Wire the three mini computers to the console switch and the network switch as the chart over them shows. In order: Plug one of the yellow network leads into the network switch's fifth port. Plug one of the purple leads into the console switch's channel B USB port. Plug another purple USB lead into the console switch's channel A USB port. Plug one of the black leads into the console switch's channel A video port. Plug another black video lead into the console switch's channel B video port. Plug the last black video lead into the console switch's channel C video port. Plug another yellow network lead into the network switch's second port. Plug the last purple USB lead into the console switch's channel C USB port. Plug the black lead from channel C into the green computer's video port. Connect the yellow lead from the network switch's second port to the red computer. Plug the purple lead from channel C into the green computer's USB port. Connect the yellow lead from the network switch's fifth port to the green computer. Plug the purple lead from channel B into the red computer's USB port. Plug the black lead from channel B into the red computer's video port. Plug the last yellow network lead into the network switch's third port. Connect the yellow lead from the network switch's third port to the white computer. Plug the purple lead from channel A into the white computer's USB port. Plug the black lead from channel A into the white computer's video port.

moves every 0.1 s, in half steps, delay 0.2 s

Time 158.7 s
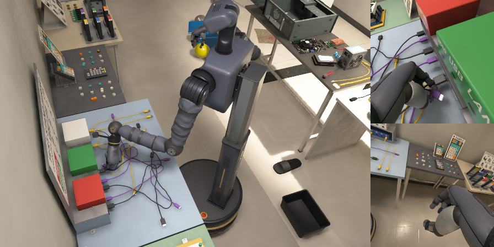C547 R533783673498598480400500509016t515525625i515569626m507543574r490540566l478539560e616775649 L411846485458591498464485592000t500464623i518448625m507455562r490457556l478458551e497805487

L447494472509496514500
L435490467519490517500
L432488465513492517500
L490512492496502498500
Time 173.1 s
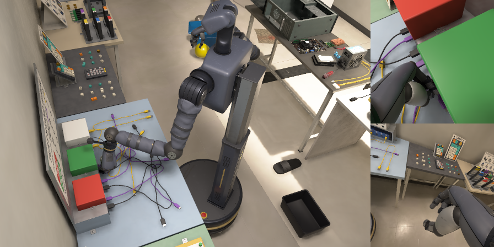C547 R532782673498598480400500509016t515525625i515569626m507543574r490540566l478539560e616775649 L405845481457588519475469592000t508454621i521459622m506456569r490459561l478461556e498803481

L506472504i502493503
L512468509t502495499i502501500
L517468513t503487495i497512494m500500498r500500499l501499498
L519474515t504484494i500516492m500500497r500500497
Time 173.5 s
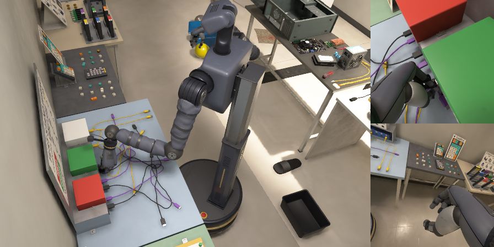C547 R532782673498598480400500509016t515525625i515569626m507543574r490540566l478539560e616775649 L406841482456588518475468592000t509456621i523451625m506456569r490459561l478461556e498804481

L514480511i499511494m500500497l501499498
L508488506t503497500i502502499m500500497r500499497l500499498
L502496502t504505503i503493503m500500497r500499497l500499498
Lt503507504i502491504
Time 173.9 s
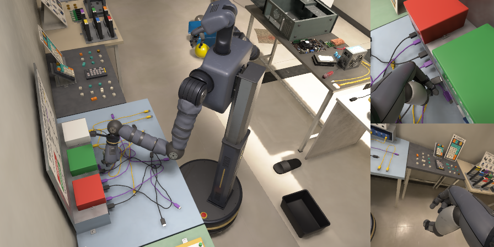C547 R532782673498598480400500509016t515525625i515569626m507543574r490540566l478539560e616775649 L409835485456588518475469592000t508448618i519461621m506456567r490459559l479459554e500804482

Lm500499500r499500500
Li500495502m500500502r500500502l501501501
L504500502498502498500t502507502i500494501m500500503
L506502504494504496500t502514503i500488503m500501505r500503503l500500503
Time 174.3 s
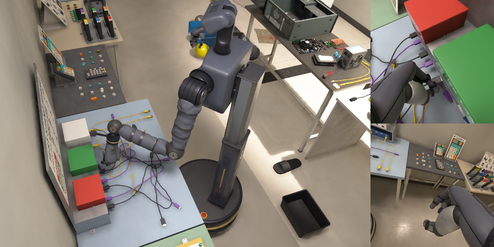C547 R532782673499598480400500509016t515525625i515569626m507543574r490540566l478539560e616775649 L409835485456588518475469592000t509451621i521454624m506456565r490458557l478459552e500804482

L510502508490508492500t502520503i499482503m500500506r500502506l500501503
L514504509488510491500t502517502i499484502m500500506r500501504l500501506
L516504509486510491500t501509500i498491499m500500504r500500503
L519504513482512489500t501503500i498496499r500500502l501501503
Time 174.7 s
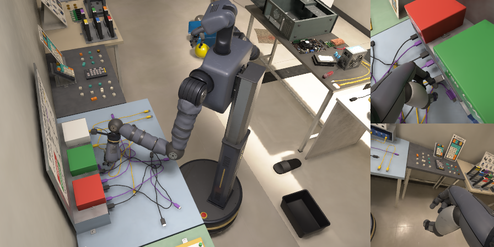C547 R532782673498598480400500509016t515525625i515569626m507543574r490540566l478539560e616775649 L412836486462591514478476595007t511469624i520438627m506456572r490460563l479460556e500804481

L521504513479514487500t501500500m500500501r500500502l500500501e495496488
L521506513479514487500t502499500i498500500r500500502e495496486
L521508513482514489500
L519506513482514491500i498501500
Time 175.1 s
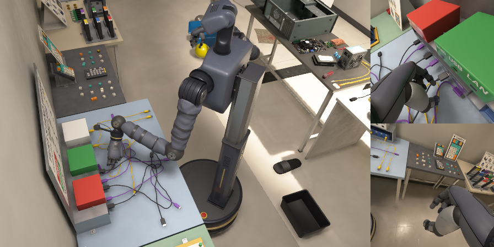C547 R532782673498598480400500509016t515525625i515569626m507543574r490540566l478539560e616775649 L416837489471596504487492599012t513472624i518434626m506456574r490460565l478461559e499803479

L516504511484512493500
L514504509486510495500
L512504507490508496500
L508502504494504496500t501499501i499501500
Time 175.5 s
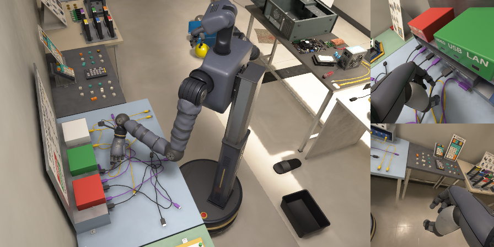C547 R532782673498598480400500509016t515525625i515569626m507543574r490540566l478539560e616775649 L420838490476597495495504600011t514471624i516435626m506456574r490460566l478461559e499803478

L504500502496502498500
hold
Lt501500500
hold
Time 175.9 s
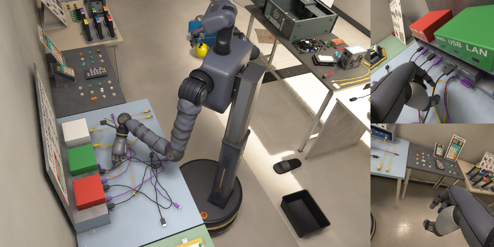C547 R532782673498598480400500509016t515525625i515569626m507543574r490540566l478539560e616775649 L421838491477597491498508600009t515471625i515436626m506456574r490460566l478461559e500803478

Lt500496500i500503500
L492502500500496502500t500494500i500506500
L484504501500490504500t500494500
L478506501500484506500t500494500i501506500
L474508501500482508500t500494498i501505498
L470508501500480510500t500498500i500503500
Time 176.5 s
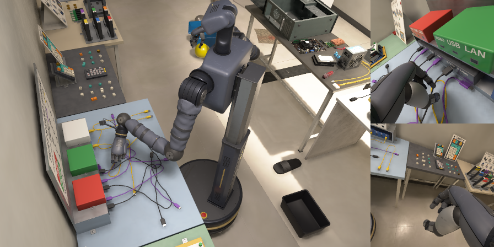C547 R532782673498598480400500509016t515525625i515569626m507543574r490540566l478539560e616775649 L419839491476597490493508599001t515465625i516441626m506456574r490460566l478461559e497803481

L470508501500478510500
L470508501498478510500
L468508501498478510500
L468510501498480508500
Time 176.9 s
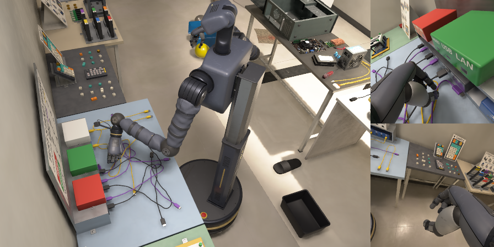C547 R532782673498598480400500509016t515525625i515569626m507543574r490540566l478539560e616775649 L413841491471595486477507597000t515462625i516444626m506456574r490460566l478461559e492803488

L470514499498484506500
L472516495500490504500
L476518493500494504500
L480520493
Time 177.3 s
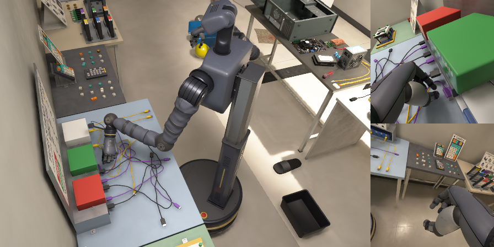C547 R532782673498598480400500509016t515525625i515569626m507543574r490540566l478539560e616775649 L406844491468593481464507593000t515462625i516444626m506456574r490460566l478461559e485802494

L484520495500500500500
L492518496
L498516498
L500514500
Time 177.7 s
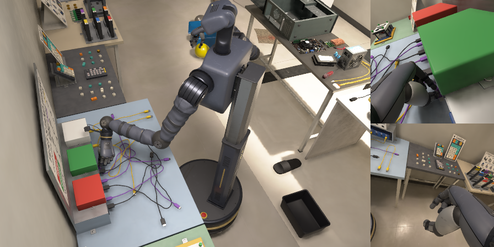C547 R532782673498598480400500509016t515525625i515569626m507543574r490540566l478539560e616775649 L402848490468593480462506592000t515462625i516444626m506456574r490460566l478461559e483801496

L500510500
hold
L500506500t500501500
hold
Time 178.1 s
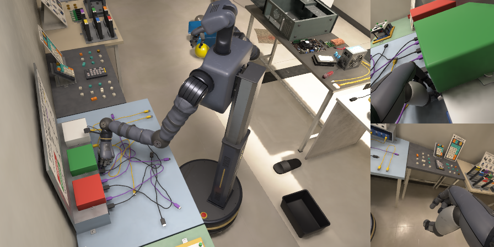C547 R532782673498598480400500509016t515525625i515569626m507543574r490540566l478539560e616775649 L402850490467592480462506592000t515461624i516444626m506456574r490460566l478461559e482801496

hold
L502506498510504504500t499502500e513504481
L504506496518508507500
L506506498514506503500
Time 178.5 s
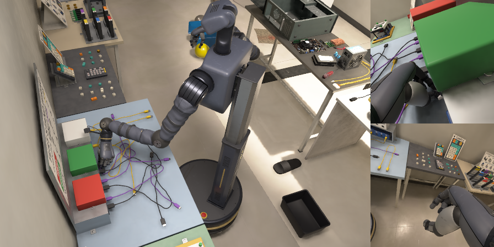C547 R532782673498598480400500509016t515525625i515569626m507543574r490540566l478539560e616775649 L401850490467593482462505593000t516460624i516444626m506456574r490460566l478461559e483801495

L506506504i500499500
L510506510
L515506513i500498500
L517504515502500498500t500499500
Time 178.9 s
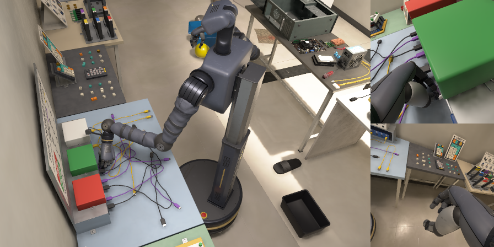C547 R532782673498598480400500509016t515525625i515569626m507543574r490540566l478539560e616775649 L402850490464593490465497594000t515463624i516446625m506456574r490460566l478461559e487802493

L517502517502500496500i499497500
L515500521502498496500i499499500
L515500525502496498500
L513498525504496498500i500501500
